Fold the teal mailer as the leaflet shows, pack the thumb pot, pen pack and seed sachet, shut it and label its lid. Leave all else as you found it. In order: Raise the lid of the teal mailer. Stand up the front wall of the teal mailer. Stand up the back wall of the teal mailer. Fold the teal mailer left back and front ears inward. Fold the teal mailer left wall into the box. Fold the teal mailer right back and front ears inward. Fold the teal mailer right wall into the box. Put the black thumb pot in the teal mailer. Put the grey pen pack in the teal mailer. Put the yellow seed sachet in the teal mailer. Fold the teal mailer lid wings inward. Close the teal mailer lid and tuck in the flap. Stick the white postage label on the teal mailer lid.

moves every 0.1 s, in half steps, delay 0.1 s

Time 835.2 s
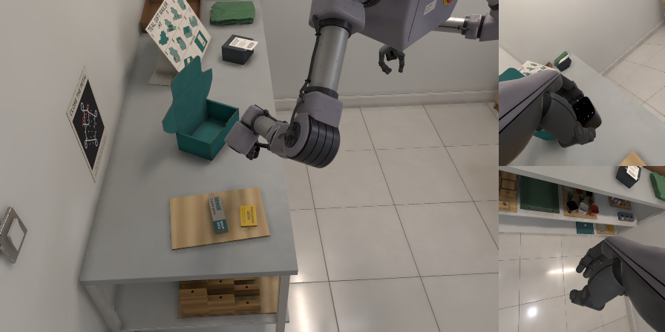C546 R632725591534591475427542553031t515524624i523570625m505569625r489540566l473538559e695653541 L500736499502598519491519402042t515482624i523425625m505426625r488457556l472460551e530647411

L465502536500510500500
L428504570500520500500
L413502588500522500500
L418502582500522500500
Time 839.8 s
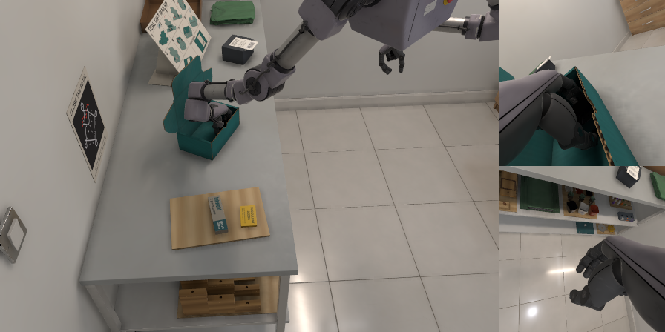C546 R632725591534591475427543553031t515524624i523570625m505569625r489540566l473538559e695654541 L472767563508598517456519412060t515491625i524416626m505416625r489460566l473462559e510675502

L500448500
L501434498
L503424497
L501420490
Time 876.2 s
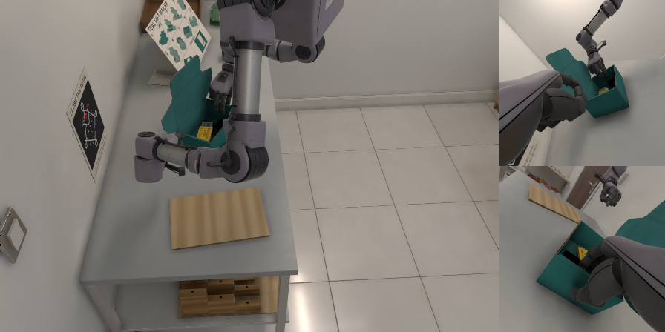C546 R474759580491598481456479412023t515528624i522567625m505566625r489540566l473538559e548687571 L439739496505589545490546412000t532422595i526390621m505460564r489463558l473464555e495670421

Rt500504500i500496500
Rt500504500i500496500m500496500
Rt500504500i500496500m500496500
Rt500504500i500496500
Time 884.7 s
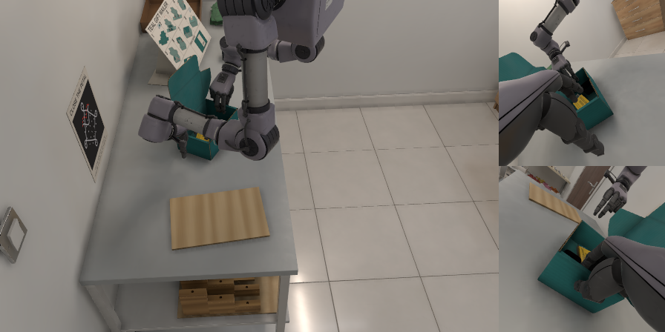C546 R473760580490598481457479412003t515540623i521558625m505558625r488543556l472540551e547687572 L449743515509598519456521413094t517507625i526394624m505403626r489460566l473463558e504686456

Lt499497501i499506502m500503500
L500502500t499492501i499510502m500510500
L502504504t500489501i499512501m500511500
L502506504t500489500i499511500m500510500
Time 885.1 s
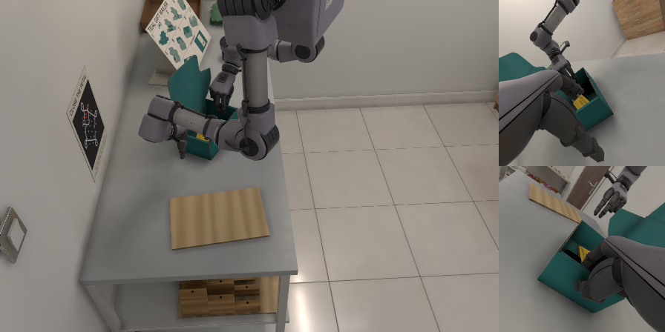C546 R473760580490598481457479412003t515540623i521558625m505558625r488543556l472540551e547687572 L449743515509598519456521413093t515508624i525400626m505401626r489460566l473463559e504686456

L502506504t500490500i499509500m500510500
L502506504t500490500i499510500m500511500
L503506505t500489500i499510500m500511500
L502506504t500489500i499510500m500511500
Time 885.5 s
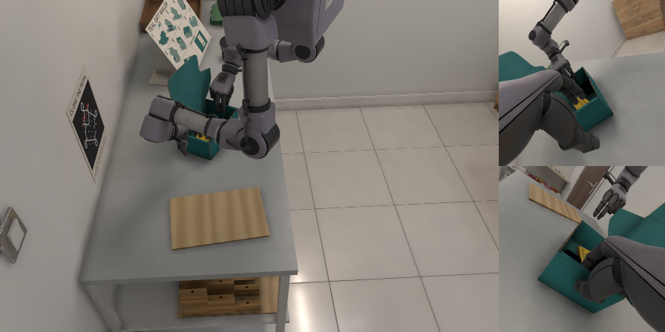C546 R473760580490598481457479412003t515540623i521558625m505558625r488543556l472540551e547687572 L450744516509598519456521413066t515494625i524413626m505414626r489460566l473463559e504686458

L502504504t500490500i499510500m500511500
L502502501t500490500m500506500
Lt500492500i499506500m500506500
Lt500497500i500504500
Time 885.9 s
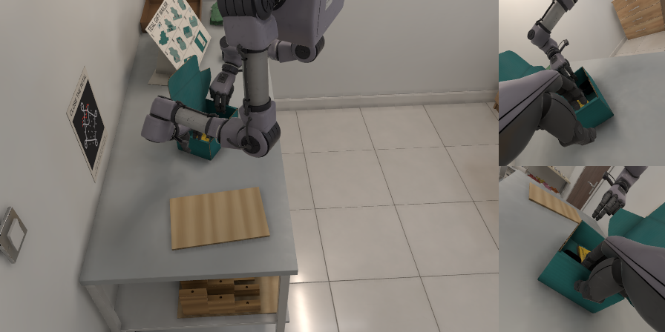C546 R473760580490598481457479412003t515540623i521558625m505558625r488543556l472540551e547687572 L450745517509598519456521413041t515482625i523426626m505427626r489460566l473463559e505686459

Lm500501500
L502500501t500493499i500505499m500504499r500500499
L510502519t500498500i500501500m500500499r500501500
L519502537r500500501
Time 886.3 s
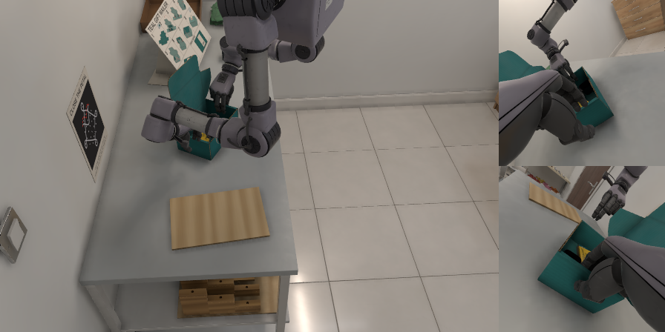C546 R473760580490598481457479412003t515540623i521558625m505558625r488543556l472540551e547687572 L450745517509598519456521413033t515477625i523430626m505430625r489460566l473463559e505686460

L524502546m500499500r500500501
L522508545i500499500
L517530533
L510552519
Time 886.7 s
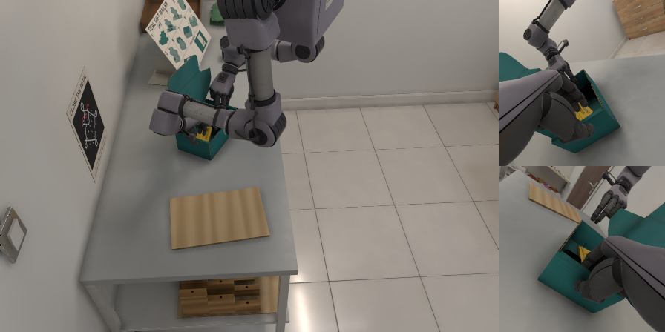C546 R473760580490598481457479412003t515540623i521558625m505558625r488543556l472540551e547687572 L455746526509598519456521413031t515476625i523430626m505430625r489460567l473463559e510687471

L505558507
L502552501
L500530497
hold
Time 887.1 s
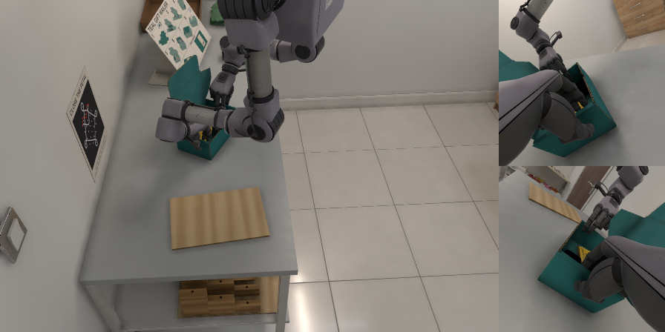C546 R473760580490598481457479412003t515540623i521558625m505558625r488543556l472540551e547687571 L456758529509598519456521413031t515476625i523430626m505430625r489460567l473463559e508687474

hold
hold
Lt500497500i500503500m500501501
Lt500494500i499506500m500504501
Lm500505500
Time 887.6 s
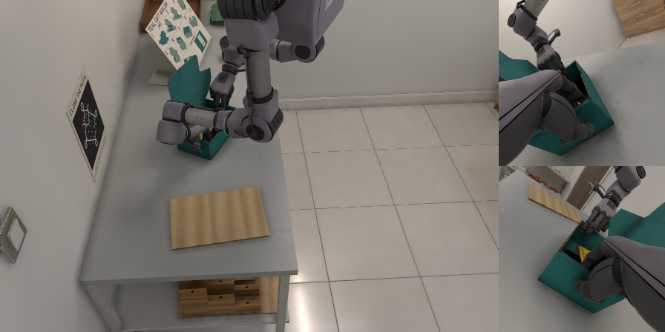C546 R473760580490598481457479412003t515540623i521558625m505558625r488543556l472540551e547687572 L456759529509598519456521413031t515476625i522430626m505431625r489460567l473463559e507687474

Lt500495500i499506500m500506500
Lt500495500i499506500m500506500
Lt500495500i499506500m500505500
Lt500495500i499507500m500506500
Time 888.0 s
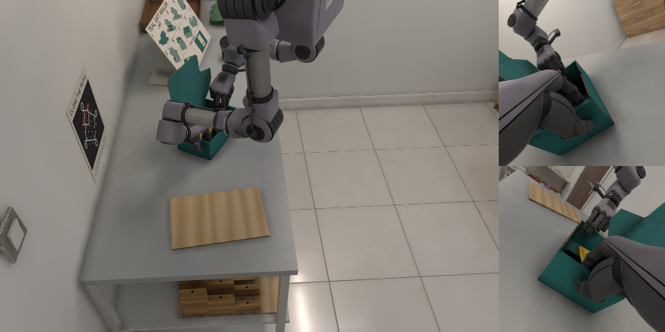C546 R473760580490598481457479412003t515540623i521558625m505558625r488543556l472540551e547687572 L456759529509598519456521413017t515469625i522438626m505437626r489460567l473463559e507687474

Lt500497500i499507500m500506500
Lt500500499i499507499m500506499
Li500503499m500506499
Lt500491497i499506498m500504498r500500499
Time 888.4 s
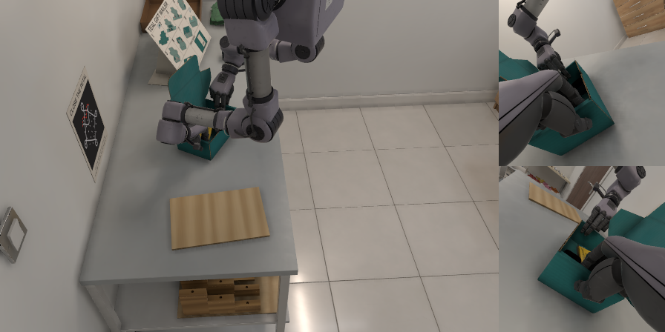C546 R473760580490598481457479412003t515540623i521558625m505558625r488543556l472540551e547687572 L456759529509598519456521413008t515467625i521444626m505444626r489460567l473463559e507687474

Lt502474491i499513495m500509495r500500497l500500498
Lt505461482i498520491m500515491
Lt506458478i498523489m500518489r500500497l500500497
Lr500500497
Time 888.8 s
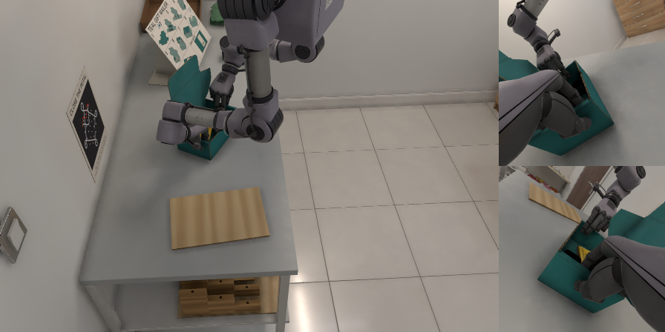C546 R473760580490598481457479412003t515540623i521558625m505558625r488543556l472540551e547687572 L456759529509598519456521413004t515464624i521446626m505445625r489460564l473462558e507687474

Lt506461478r500500497l500500498
Li498524488r500500497l500500498
Lr500500497l500500498
hold
Lt507461479r500499497l500499498
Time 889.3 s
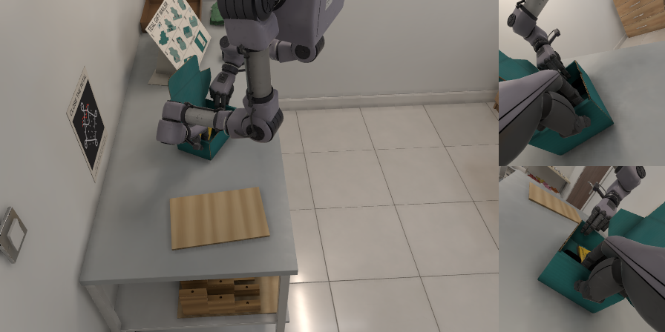C546 R473760580490598481457479412003t515540623i521558625m505558625r488543556l472540551e547687572 L456759529509598519456521413003t514463624i521446626m505445625r489460559l473463554e507687474

hold
hold
Lr500499499l500499498
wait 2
L500506500r500498499l500499499
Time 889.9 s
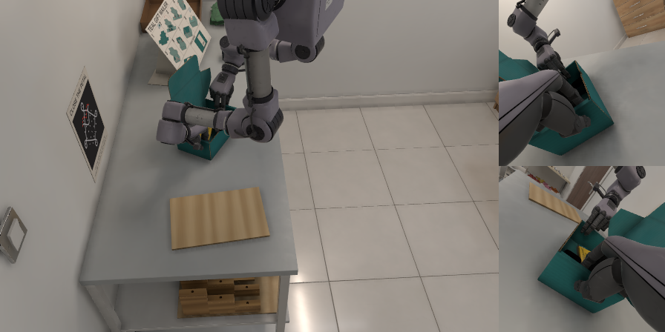C546 R473760580490598481457479412003t515540623i521558625m505558625r488543556l472540551e547687572 L456759529509598519456521413003t514464624i521446626m505445625r488458556l472461551e507687474

L500510500
L500514500
L500520500
hold
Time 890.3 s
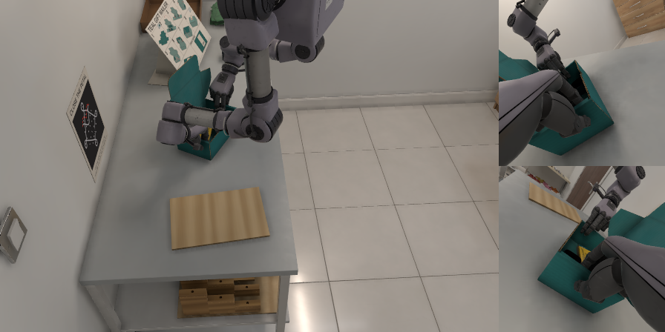C546 R473760580490598481457479412003t515540623i521558625m505558625r488543556l472540551e547687572 L456760529509598519456521413003t515463624i521446626m505445625r488457556l472460550e507687474

hold
R501512498t504527487i499484494m500485493
R501510498t501510497i500495498m500495498
R501508498t500499500i500501500m500500501
R501504498m500501500
R501502498
R501498498t500500499i500501500m500501499
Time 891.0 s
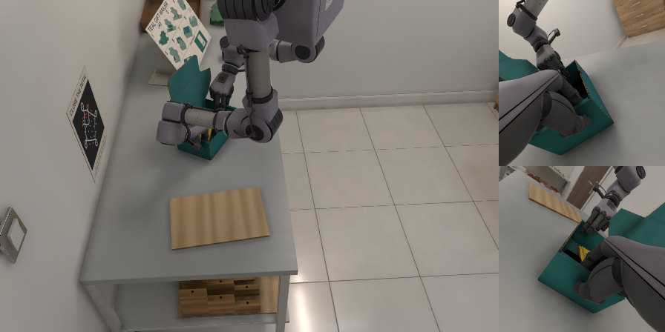C546 R473760580491598481456479412007t514538623i522560625m505560625r488543556l472540551e547687571 L456760529509598519456521413003t515463624i521445626m505445625r488457555l472460550e507687474

R500494500t500498500i500503500m500503500
R500490500t501492500i501507500m500507500r500499503l500499502
R502478501t501487501i501509500m500510500r500498506l500499504
R502466501t501488501r500497507l500499504
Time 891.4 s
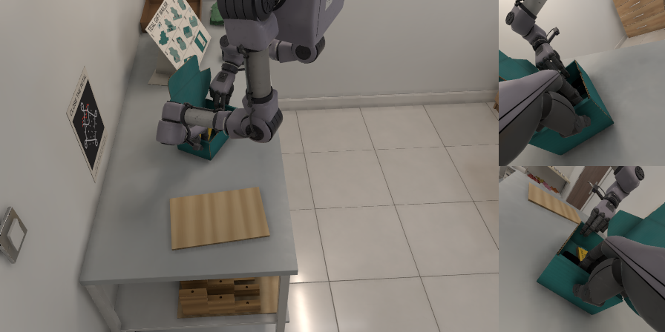C546 R473758579491598481456479412017t515532623i522564625m505565625r488542557l472540552e548687571 L456760529509598519456521413003t515463624i521445626m505445625r488457555l472460550e507687474

R500460500t500493501m500504500r500499506l500499505
R498460499t500498500r500500504l500499504
R500460500r500500503l500499504
R503462505499502502500
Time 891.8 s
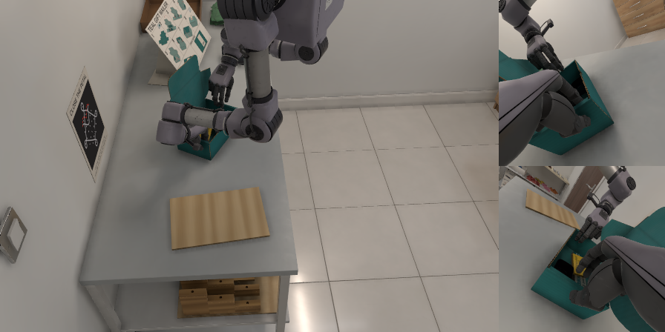C546 R473749579491598482456479412032t515523624i523570625m505570625r489540565l473538557e550687569 L456760529509598519456521413003t515463624i521445626m505445625r488457555l472460550e507687474

R520472535492508504500
R540484568485512508500
R551488585483514511500
R551488585481516513500
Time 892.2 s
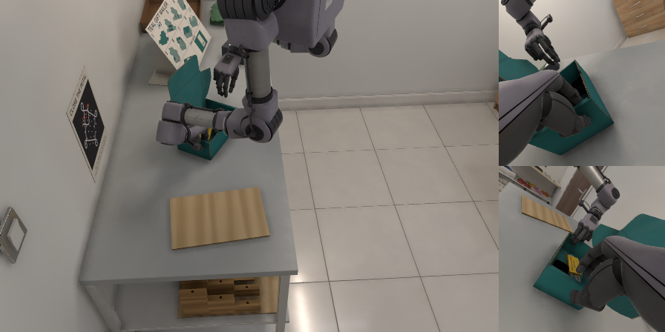C546 R479744588485596476452471417032t515524624i523570625m505570625r489540566l473538559e559686579 L456760529509598519456521413003t515463624i521445626m505445625r488457555l472460550e507687474

R553488586481516513500
R548490577483514511500
R530494549489508507500
R510498519
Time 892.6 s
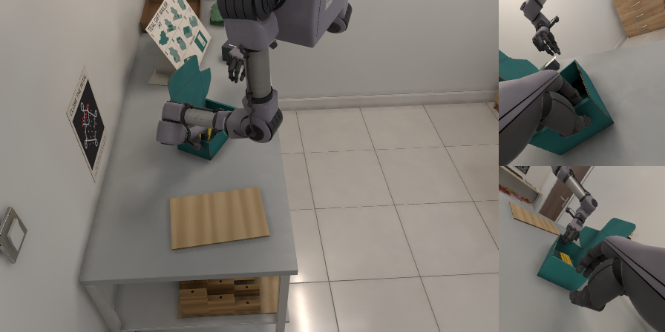C546 R489741605475590466446457427032t515523624i523570625m505570625r489540566l473538559e574678602 L456760529509598519456521413003t515463624i521445626m505445625r488457555l472460550e507687474

hold
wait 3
Rt504502501i500505501
Rt527514498i502523500m500513504r500499507l500499502
Rt547534486i505549491m500536503r500508533l501498514
